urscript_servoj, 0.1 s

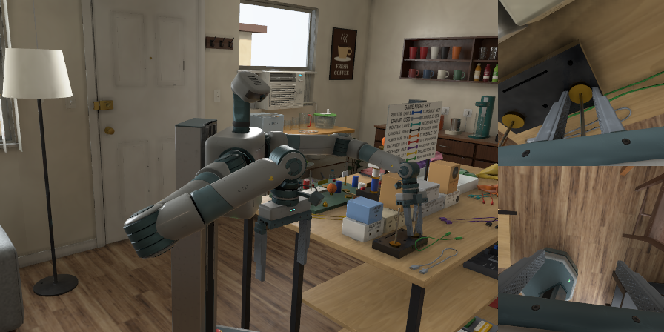R joints 113 104 -84 131 105 -115 68, 283 -544 234, 0 0 -100, -63 -78 0, 128. L joints 88 40 -98 79 -85 64 -18, 745 245 50, 17 -24 -96, 82 57 0, 40. Torso joints 654. Base. Camera 376 -1464 712, -19 95 -24, 98 20 3
servoj([1.9665, 1.8183, -1.4605, 2.2794, 1.8270, -2.0036, 1.1917]) # right
rq_move(0) # right
servoj([1.5347, 0.6990, -1.7048, 1.3747, -1.4787, 1.1229, -0.3119]) # left
rq_move(175) # left
set_torso([0.654])
set_base([0.000, 0.000, 0.0000])

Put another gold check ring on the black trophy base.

servoj([1.5342, 0.6983, -1.7058, 1.3751, -1.4793, 1.1229, -0.3106]) # left
rq_move(143) # left
set_base([0.000, 0.000, 0.0001])
